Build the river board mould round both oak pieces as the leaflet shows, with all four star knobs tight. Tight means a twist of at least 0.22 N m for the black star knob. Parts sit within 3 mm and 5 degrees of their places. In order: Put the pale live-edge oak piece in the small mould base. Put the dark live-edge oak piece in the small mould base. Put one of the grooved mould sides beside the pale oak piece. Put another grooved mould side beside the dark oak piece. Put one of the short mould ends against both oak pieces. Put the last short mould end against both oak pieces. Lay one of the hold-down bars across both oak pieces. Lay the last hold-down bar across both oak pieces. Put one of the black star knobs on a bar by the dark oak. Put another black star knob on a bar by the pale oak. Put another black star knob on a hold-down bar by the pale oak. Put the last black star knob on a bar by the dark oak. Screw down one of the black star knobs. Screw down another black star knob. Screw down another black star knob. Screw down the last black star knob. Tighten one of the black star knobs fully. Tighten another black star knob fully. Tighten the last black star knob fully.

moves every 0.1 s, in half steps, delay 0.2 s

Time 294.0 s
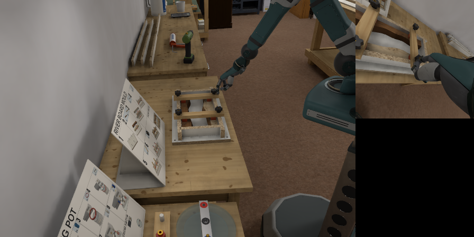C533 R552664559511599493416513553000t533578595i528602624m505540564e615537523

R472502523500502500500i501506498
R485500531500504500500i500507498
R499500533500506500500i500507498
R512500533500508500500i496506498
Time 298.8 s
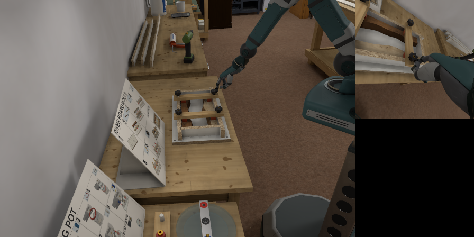C533 R554665566511599492419514557000t533578595i526606623m505540564e616537526

R503500473500496500500
R493500468500492500500i503502499
R481498467500490500500
R470498470500490500500i509498501
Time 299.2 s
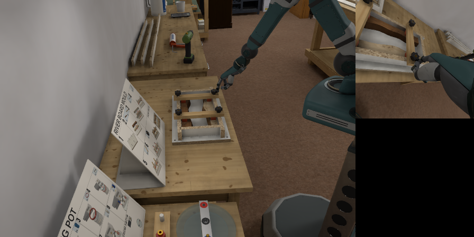C533 R555665563511599492419514556000t533578595i522612621m505540564e616537525

R459498475i513498501
R453498483503490500500i517499501
R451500491i519503499
R453502500502492499500i521507498
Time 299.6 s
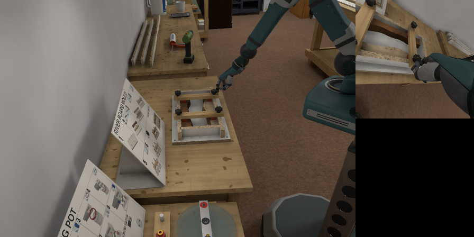C533 R552665562511599491418514555000t533578595i514604622m505540564e615538525

R462504506502496499500i520511498
R472506509502496499500i520518496
R485506506500498497500i519521495
R498506504500498497500i519525493
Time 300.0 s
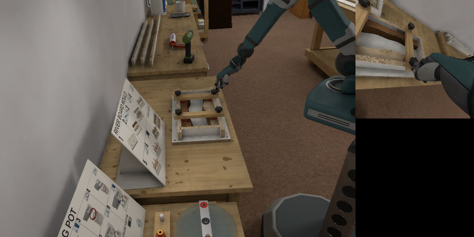C533 R550664566510599492419513557000t533578595i521585627m505540564e614539527

R506504505500500497500i519527491
R506496505i517528490
R501484504500500497500i515525490
R495468506i512527488
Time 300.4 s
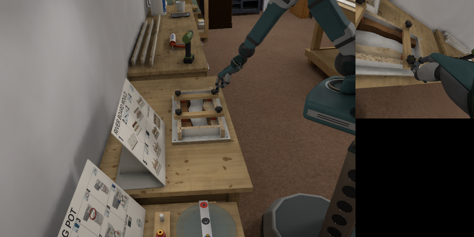C533 R552664567510599492420513558000t533578595i533593625m505540564e615538527

R491466504i510528486
R488478501i507527487
Ri495507497
Ri488492506
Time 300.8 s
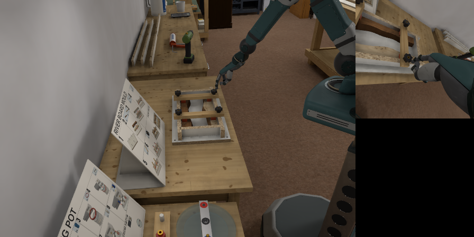C533 R553659569511599492420514558000t533578595i544619615m505540564e618536526

Ri488489508
Ri491492505
R499500498i494494503
R498500497i497496502
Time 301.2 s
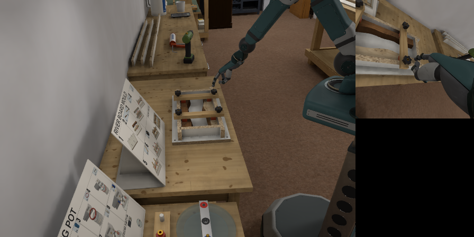C533 R553659569511599492420513558000t533578595i534616618m505540564e618536525

hold
hold
hold
R484494499500498500500
